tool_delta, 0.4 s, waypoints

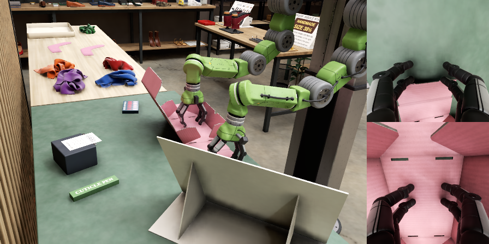R 58 619 1295, 0 100 0, 94 0 34, 54, tips 18 -35 146, 18 35 147, -18 36 147, -18 -35 147. L 164 614 968, -15 99 -7, -94 -17 -30, 60, tips 18 38 146, 18 -38 146, -18 -38 146, -18 37 147. Base. Camera 637, 2 43 90, 100 -4 0

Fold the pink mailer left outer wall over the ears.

R499503515500498500501i500502503m500500500r500496501 L493499499504493482499t500499500i500500500m500500500r500501500 B500500500
